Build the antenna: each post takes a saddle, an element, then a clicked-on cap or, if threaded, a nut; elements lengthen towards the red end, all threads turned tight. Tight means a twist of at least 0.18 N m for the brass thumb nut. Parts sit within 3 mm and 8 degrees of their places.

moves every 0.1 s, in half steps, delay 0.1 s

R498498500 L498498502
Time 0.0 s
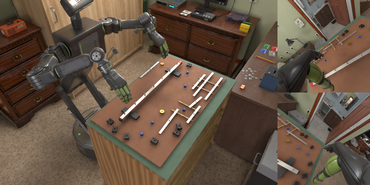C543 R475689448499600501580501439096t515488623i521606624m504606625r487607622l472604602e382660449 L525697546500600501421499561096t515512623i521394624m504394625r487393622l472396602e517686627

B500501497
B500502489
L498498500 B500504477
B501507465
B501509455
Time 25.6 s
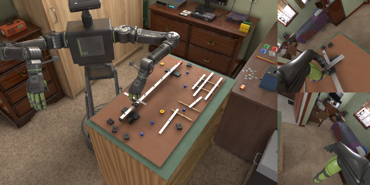C543 R383689441500600501514501401096t515488623i521606624m504606625r487607622l472604602e317660506 L490736487500600500561500579009t515467624i523443626m507443626r490457556l478458551e550684566

L498508502497506496500
L498516500497506496500
L498522500497506496500
L498520502
L500516502
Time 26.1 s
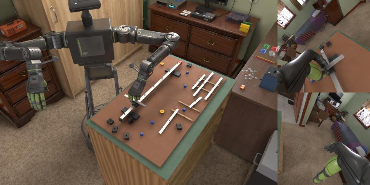C543 R383689441500600501514501401096t515488623i521606624m504606625r487607622l472604602e317660506 L490740487502600498565500576009t515467624i523443625m505444626r490457556l478458551e550686565

L500514502
L498512500
L498510500
L498506502e499496496
L498502502
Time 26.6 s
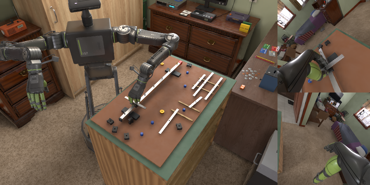C543 R383689441500600501514501401096t515488623i521606624m504606625r487607622l472604602e317660506 L490744486502600498565500576009t515467624i523443625m505444626r490457556l478458551e550686565

hold
hold
Lt501491498i499504499m500505498
L500498502500502500500t501500500i500501500m500501500
Lt500502500i500498500m500498500
L498494500500498500500t500503500i500496500m500496500
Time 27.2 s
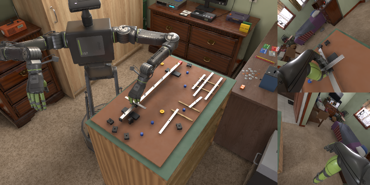C543 R383689441500600501514501401096t515488623i521606624m504606625r487607622l472604602e317660506 L490744486502600498566500575012t515470625i523443626m505443626r490457556l478458551e550686565

L498488500t500507500i500489500m500488500r500501502l500501501
L498482502t500506500m500490500r500503503l501503503
L498478502t500502500i500494500m501494500r500502506l500501504
L498476502i500499500r500501504l500501503
L498484502l500500505
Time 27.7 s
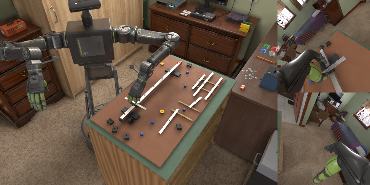C543 R383689441500600501514501401096t515488623i521606624m504606625r487607622l472604602e317660506 L490740486502600498565500576028t515475625i523432626m506432626r490460561l478460555e550685565

Lr500500502
Lr500500502l501500504
Lr500500502
L502498502t500505500i500495500m500495500r500500502
L511500496500496500500t500515500i500484500m500485500r500500502
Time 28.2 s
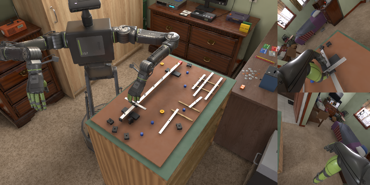C543 R383689441500600501514501401096t515488623i521606624m504606625r487607622l472604602e317660506 L490739486502600498565500576029t515475625i523432626m506431626r490460564l479461559e550685565

L522500488500490500500r500500502
L544502476500484500500m500491499
L565506466500476500500
L582510457500468500500
L592510449500464502500
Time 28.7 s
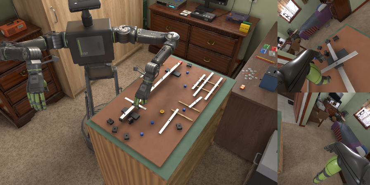C543 R383689441500600501514501401096t515488623i521606624m504606625r487607622l472604602e317660506 L505741478502600499549500587057t515489625i523417626m506417625r490460566l479461560e550685566

L594510448500464502500
L594510448500464500500
L596510448500464500500e493500473
L596510446500462500500e492496465
L594510446498462500500e489502461
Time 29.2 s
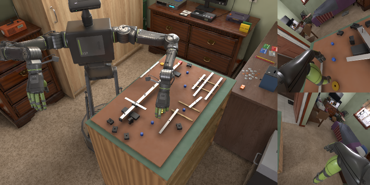C543 R383689441500600501514501401096t515488623i521606624m504606625r487607622l472604602e317660506 L532745463500600501516499599057t515489625i523417626m506417625r490460566l479461560e549686560

L592510449498464500500
L585508454500468498500
L570508461500472498500
L548504473498480500500
L528502485498488500500
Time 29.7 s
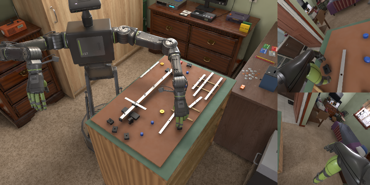C543 R383689441500600501514501401096t515488623i521606624m504606625r487607622l472604602e317661506 L553748452499600501488499599057t515489625i523417626m506417625r490460566l479461560e545688550

L511498494500494498500
hold
hold
L498498502
L498500500t500495500i500505500m500505500
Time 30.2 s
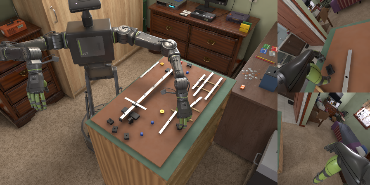C543 R383689441500600501514501401096t515488623i521606624m504606625r487607622l472604602e317661506 L555748451500600501486499599057t515489625i523417626m506417625r490460566l479461560e544688549

L498512500
L498524502t500495500i500505500m500505500
L498528502t500496500i500505500m500505500
L496528503t500496500i500505500m500505500
L496522501t500496500i500505500m500505500
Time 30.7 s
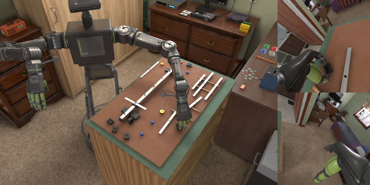C543 R383689441500600501514501401096t515488623i521606624m504606625r487607622l472604602e317661506 L555754450500600501486499599044t515483625i523424626m506424625r490460566l479461560e544690548

L498516502t500496500i500505500m500505500
L498508502t500495500i500505500m500505500
L498502502t500495500i500506500m500505500
L498500502500498500500t500499500i500503500m500502500
Lt501492498i500503499m500503499r500500499l500500499
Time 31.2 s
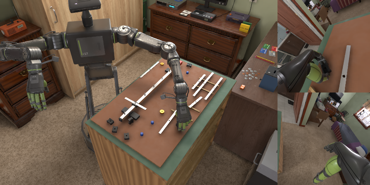C543 R383689441500600501514501401096t515488623i521606624m504606625r487607622l472604602e317661506 L555757450500600500485500599033t515479625i524431626m506431626r490460566l479461560e543692547

L498498502t501484496i499507498m500506498r500500497l500500497
L498494502500502500500t502478494i499510497m500509497
L498488502r500500497l501500497
L497482505500502498500i499511497m499510496r500500497l501499498
L492474512500510498500l501499498
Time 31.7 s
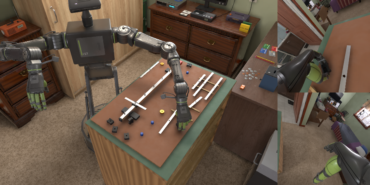C543 R383689441500600501514501401096t515488623i521606624m504606625r487607622l472604602e317661506 L555756451500600501486499599031t515477624i524431625m507431625r490460562l479460556e544692548

L488466525500520500500r500500497l500500498
L480466544500538500500
L474472560500552500500t502479495r500499497l500500498
L470478569500560500500
L467480573500566502500e514490542
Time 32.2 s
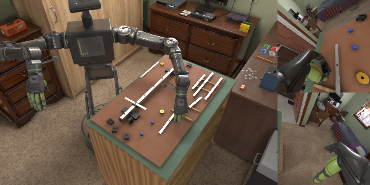C543 R383689441500600501514501401096t515488623i521606624m504606625r487607622l472604602e317661506 L549749463501600500524499597031t515477624i524431625m506431625r490459558l479460553e548690559

L465482576500568502500m500509497r499499498l500499498
L465482574500566500500
L465484576500566500500
L465482577500568502500r500498499
L465482576502568502500
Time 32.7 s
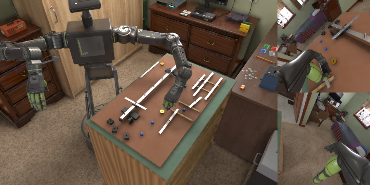C543 R383689441500600501514501401096t515488623i521606624m504606625r487607622l472604602e317661506 L540744483501600499577500564031t515477624i524431625m506431625r490458556l478459551e551688570

L465482576502568500500
L465482576502568500500
L465482576502566502500
L465484576502566502500
L467484577502568500500
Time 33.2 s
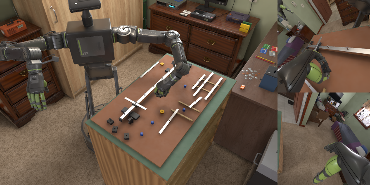C543 R383689441500600501514501401096t515488623i521606624m504606625r487607622l472604602e317660506 L531740503500600499600500506031t515477624i524431625m506431625r490457556l478459551e551686574

L465482576502568500500
L467482573502566500500
L468484571502562500500
L471486562502554500500
L478488547502540500500
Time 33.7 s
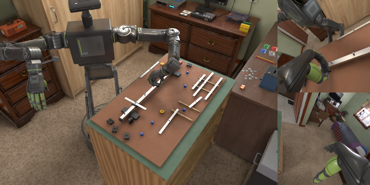C543 R383689441500600501514501401096t515488623i521606624m504606625r487607622l472604602e317660506 L523736522500600500586500448031t515477624i524431625m506431625r490457556l478459551e552685579

L487492529502526500500
L493496516
hold
L498498502502500500500
hold
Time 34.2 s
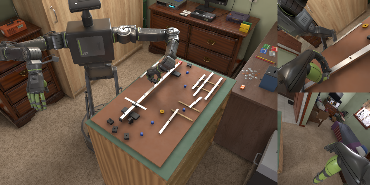C543 R383689441500600501514501401096t515488623i521606624m504606625r487607622l472604602e317661506 L521735526500600501579500439031t515477624i524431625m506431625r490457556l478459551e552685579

hold
L498504500
L496512501e502496498
L496522503
L496528501
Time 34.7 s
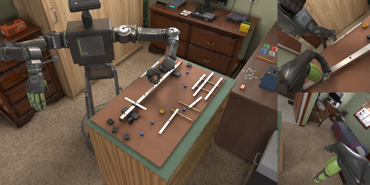C543 R383689441500600501514501401096t515488623i521606624m504606625r487607622l472604602e317660506 L521738526500600501579500439031t515477624i524431625m506431625r490457556l478459551e552684579

L496530503
L498528502
L500526502
L498524502
L498518502
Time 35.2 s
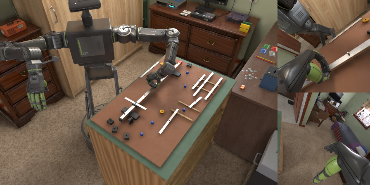C543 R383689441500600501514501401096t515488623i521606624m504606625r487607622l472604602e317660506 L521746526500600501579501439031t515477624i524431625m506431625r490457556l478459551e552686578

L498510500
hold
hold
Lt501484496i499508498m500507498
Lt500495499i500503499m500502499
L498490502t500501500i500499500m500499500
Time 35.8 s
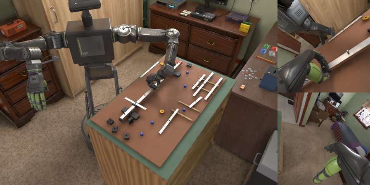C543 R383689441500600501514501401096t515488623i521606624m504606625r487607622l472604602e317660506 L521748526500600501579501439032t515478624i524431625m507431625r490457556l478459551e552686578

L500480502t500503500i500497500m500497500
L506468499500492500500t500504500i500495500m500495500
L513462496500480500500t500506500i500492500m500492500r500502504l500500503
L524464489500466500500t500504500i500495500l500501503
L534468486500454500500r500502507l501502506
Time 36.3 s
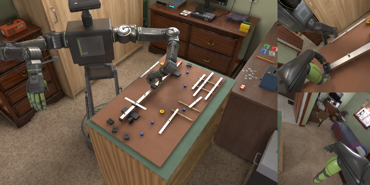C543 R383689441500600501514501401096t515488623i521606624m504606625r487607622l472604602e317660506 L523741525500600501585500447045t515483625i524424625m507424625r490458558l478459553e552685580

L541480482500444500500m499500500r500501504l500501503
L545492480502438500500m500501500r500500504l500500503
L547500479502434500500r500500502l500500502
L547504479500434498500r500500502
L547506481500436498500t500499500r500500502l501500501
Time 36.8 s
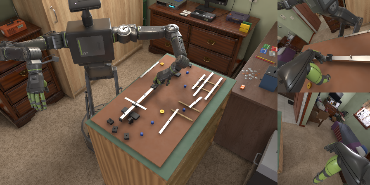C543 R383689441500600501514501401096t515488623i521606624m504606625r487607622l472604602e317660506 L537739519500600502600500508047t515484624i524423625m506423625r490459564l478461558e552682588

L547506481500436500500l501500501
L547506479500436500500r500501501
L545506480500436500500
L545506480500436500500
L547506481500436500500
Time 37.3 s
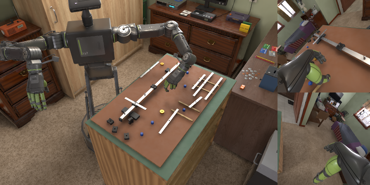C543 R383689441500600501514501401096t515488623i521606624m504606625r487607622l472604602e317660506 L550741513498600503577500564046t515484624i524423625m507423625r490460566l479461559e551679594

L547508481500436500500
L547506481500436500500
L545506480500436502500e500500510
L547506479500434502500e499502508
L547506479500434500500e499500504
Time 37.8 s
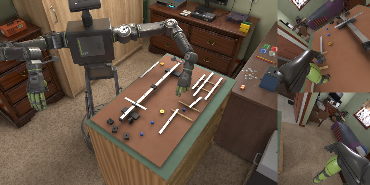C543 R383689441500600501514501401096t515488623i521606624m504606625r487607622l472604602e317660506 L564744507495600502525500597046t515484624i524423625m507423625r490460566l479461559e551678597

L545506480500436500500
L545506480500436500500
L545506480500436500500
L545506480498434500500
L543506480498436500500
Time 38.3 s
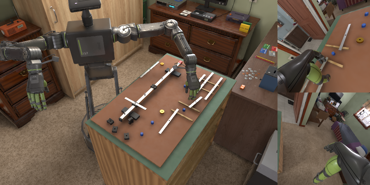C543 R383689441500600501514501401096t515488623i521606624m504606625r487607622l472604602e317660506 L576746502494600499470499595046t515484624i524423625m507423625r490460566l479461559e551679596

L540506483500442500500
L534504486500450500500
L523502490498464500500
L513500496500478500500
L506498499500488500500
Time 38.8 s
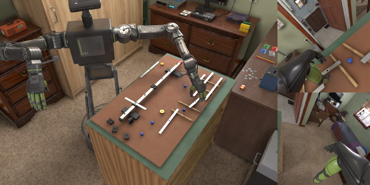C543 R383689441500600501514501401096t515488623i521606624m504606625r487607622l472604602e317660506 L586748497494600495430499572046t515484624i524423625m507423625r490460566l479461559e552682589

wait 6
L496496503
hold
hold
hold
L498504500t500495500i500505500m500505500
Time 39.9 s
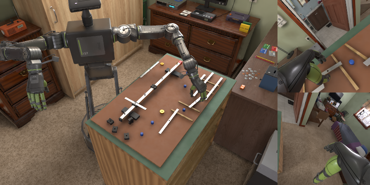C543 R383689441500600501514501401096t515488623i521606624m504606625r487607622l472604602e317660506 L586748497494600495429500570046t515484624i524423625m507423625r490460566l479461559e552682589

L498512500
L496514501t500495500i500505500m500505500
L498514502t500496500i500505500m500504500
L498514502t500496500i500505500m500504500
L498512502t500496500i500505500m500504500
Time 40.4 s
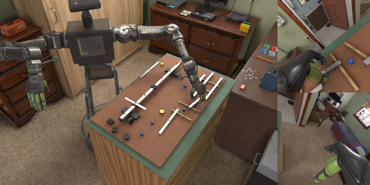C543 R383689441500600501514501401096t515488623i521606624m504606625r487607622l472604602e317660506 L586753497494600495429499570031t515477625i524431625m506430625r490460566l479461559e552683588

L498512502t500495500i500505500m500504500
L498512500t500495500i500505500m500504500
L498514500t500495500i500505500m500504500
L498514502t500495500i500505500m500505500
L498508502t500495500i500505500m500505500
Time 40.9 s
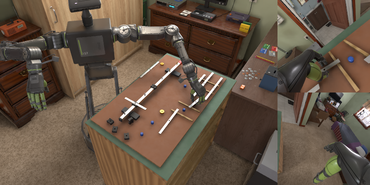C543 R383689441500600501514501401096t515488623i521606624m504606625r487607622l472604602e317660506 L586757497494600495429499570017t515470625i524439625m506437625r490460566l479461559e552684586

Lt500495500i500505500m500505500
L496498501t500495500i500505500m500505500
Lt500500499i499500500m500505500
L498496502t500494498i499503499m500501499
L498496502t501487496i498506498m499503498r500499498l500500499
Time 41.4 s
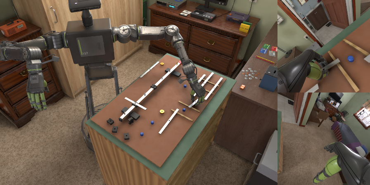C543 R383689441500600501514501401096t515488623i521606624m504606625r487607622l472604602e317660506 L586757497494600495429499570011t515468625i524442626m507442626r490460566l479461559e552684586

L498492502t502481494i499509497m499506497r500500497l500500497
L496486501t502482494m499508497r500500497
L494476501500502500500i498510496m500508496r500500497l501499498
L487466498500504500500r500500497l501499498
L466460494500512498500r500500497l501499498
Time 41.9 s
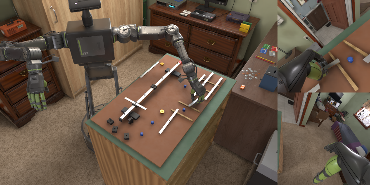C543 R383689441500600501514501401096t515488623i521606624m504606625r487607622l472604602e317660506 L585753497494600495430499571009t515466624i524442625m506441625r490460562l479460556e552683587

L441460486502522498500t502482494r500500497l500500498
L413466479502532498500
L391470473500540500500r500499497l500500498
L383474473502542500500
L379476471502542498500
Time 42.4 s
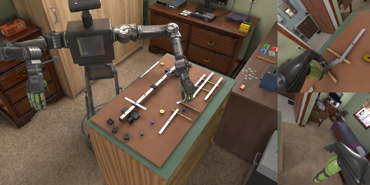C543 R383689441500600501514501401096t515488623i521606624m504606625r487607622l472604602e317660506 L561745490495600498455499589009t515466624i524442625m507441625r490459557l479459552e552682588

L377478472502544498500r499499499l500499499
L381478471500544498500
L379478471500544500500e503512459
L379476473500542500500t503482494r500498499
L379476471500544498500
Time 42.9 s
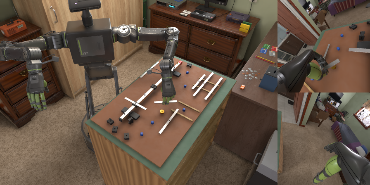C543 R383689441500600501514501401096t515488623i521606624m504606625r487607622l472604602e317660506 L528739482497600500495500600009t515466624i524442625m507441625r490458556l478458552e552685579

L379480473500544498500
L379480471500542498500
L379484471500544498500e481516418
L377486472500544498500e474514411
L381488473500542498500e467512410
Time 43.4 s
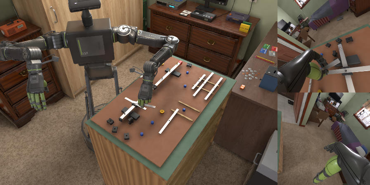C543 R383689441500600501514501401096t515488623i521606624m504606625r487607622l472604602e317660506 L495735473499600501537499593009t515466624i524442625m507441625r490457556l478458551e548690558

L392494477500538500500
L407498480498534500500
L433502488498524500500
L462502493498514500500
L486502499
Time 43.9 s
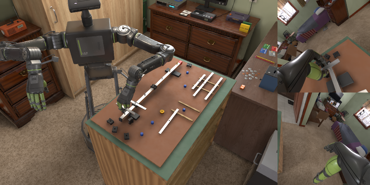C543 R383689441500600501514501401096t515488623i521606624m504606625r487607622l472604602e317660506 L474735468500600501560499580009t515466624i524442625m507441625r490457556l478458551e540693542

L496500501500502500500
L500498502
hold
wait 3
L502498502
hold
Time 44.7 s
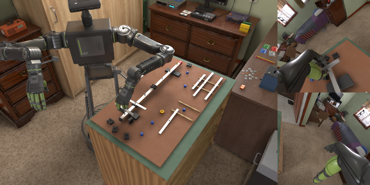C543 R383689441500600501514501401096t515488623i521606624m504606625r487607622l472604602e317660506 L473736468500600501561499579009t515466624i524442625m507441625r490457556l478458551e540694541

hold
hold
L501502504500498500500
L501508504500494500500
L499516504498494500500
L498520502498496498500
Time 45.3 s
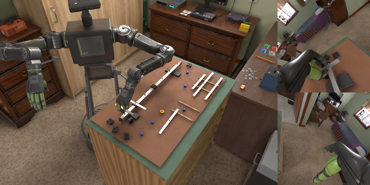C543 R383689441500600501514501401096t515488623i521606624m504606625r487607622l472604602e317660506 L473738468500600500559500581009t515466624i524442625m507441625r490457556l478458551e540695542

L500520502
L498518502500498500500
L500516502
L500512502i499508497m499508496
L500508502
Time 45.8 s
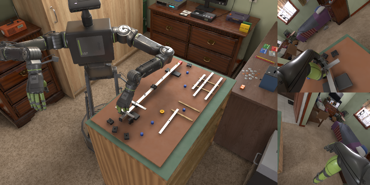C543 R383689441500600501514501401096t515488623i521606624m504606625r487607622l472604602e317660506 L473743468500600500557500582009t515466624i524442625m507442625r490457556l478458551e540696542

L500506502
hold
hold
hold
L498498502500502500500t501491498i499505499m500504499
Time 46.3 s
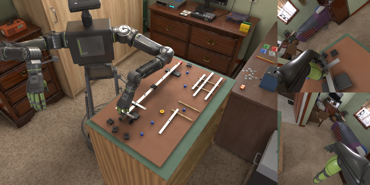C543 R383689441500600501514501401096t515488623i521606624m504606625r487607622l472604602e317660506 L474744468501600500557500582009t515466624i524442625m506442625r490457556l478458551e540697543

L498496502t499500500i500501500m500501500
L500494502t500502500i500498500m500498500
L500492502t500504499i500496499m500496499
L500488502500498500500t500507499i500490499m500491499r500501502l500501502
L500482502i500492500m500493500r500500504l500502504
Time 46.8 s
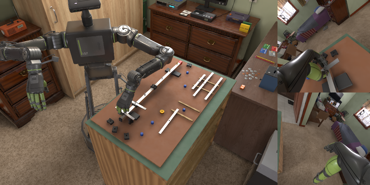C543 R383689441500600501514501401096t515488623i521606624m504606625r487607622l472604602e317660506 L474743468500600500558499582019t515471624i524437625m506437624r490457556l478459552e540697542

L498478502t500503500r500501504l500501503
L498478502r500503504l501502503
L498486502i499500500r500502504l501502503
Lr500501505
Lr500499503
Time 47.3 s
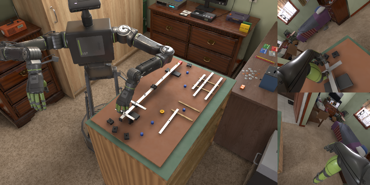C543 R383689441500600501514501401096t515488623i521606624m504606625r487607622l472604602e317660506 L473739468500600500557499582027t515474624i524432625m506433625r490460563l479462557e540695542

Lr500500502l500500501
Lr500500501l500499501
hold
L504498497500498500500t500505500i500495500m500495500r500500501l500499501
L514498487500494500500
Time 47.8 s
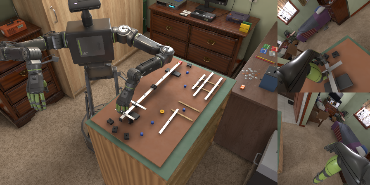C543 R383689441500600501514501401096t515488623i521606624m504606625r487607622l472604602e317660506 L474739468500600501557499582029t515475624i523431625m506431625r490460566l478461559e540695542

L527498471500486500500
L546502451500476500500
L561506432500468500500
L573514420498462500500e483500475
L574522417498462500500e481500473
